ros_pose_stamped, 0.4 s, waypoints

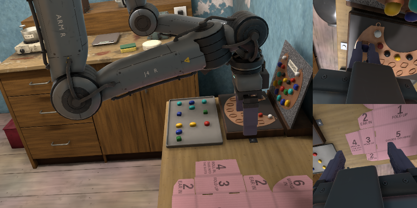R 358 -173 201, 0 0 -100, 0 -100 0, 94. L 445 233 58, 0 0 -100, 1 -100 0, 15. Base. Camera 247 -813 609, -13 87 -48, 99 7 -13
right_pose: {position: {x: 0.3584, y: -0.1730, z: 0.2009}, orientation: {x: -1.000, y: 0.000, z: 0.000, w: 0.000}}
right_gripper: {position: 0.0940}
left_pose: {position: {x: 0.4455, y: 0.2325, z: 0.0580}, orientation: {x: 1.000, y: 0.003, z: 0.001, w: 0.001}}
left_gripper: {position: 0.0147}
base: {forward: 0.0000, left: 0.0000, turn_left: 0.000}

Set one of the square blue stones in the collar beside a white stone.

right_pose: {position: {x: 0.3582, y: -0.1730, z: 0.2011}, orientation: {x: -1.000, y: 0.000, z: 0.000, w: 0.000}}
left_pose: {position: {x: 0.4451, y: 0.2326, z: 0.0483}, orientation: {x: 1.000, y: -0.002, z: 0.001, w: 0.001}}
left_gripper: {position: 0.0247}
base: {forward: -0.0003, left: 0.0001, turn_left: 0.000}
